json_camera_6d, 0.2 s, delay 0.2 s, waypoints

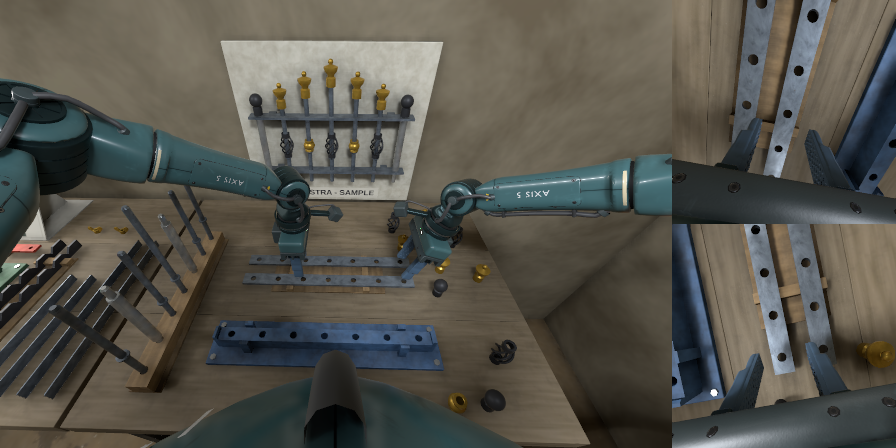R 162 93 610, -33 68 65, 1 -69 73, 50. L -83 87 607, 0 73 69, -3 69 -73, 50. Base. Head 0 43. Camera 563, 0 -73 -69
{"right": {"position": [0.162, 0.093, 0.610], "rotation": [-0.944, -0.246, -0.220, 0.010, -0.688, 0.726], "gripper": 0.050}, "left": {"position": [-0.083, 0.087, 0.607], "rotation": [1.000, 0.014, -0.022, -0.025, 0.686, -0.727], "gripper": 0.050}, "base": [0.000, 0.000, 0.000], "head": [-0.002, 0.755]}

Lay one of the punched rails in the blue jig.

{"right": {"position": [0.167, 0.122, 0.630], "rotation": [-0.944, -0.246, -0.221, 0.010, -0.688, 0.726], "gripper": 0.046}, "left": {"position": [-0.078, 0.112, 0.624], "rotation": [0.999, 0.020, -0.029, -0.035, 0.688, -0.724], "gripper": 0.046}, "base": [0.000, 0.000, 0.000], "head": [-0.001, 0.755]}
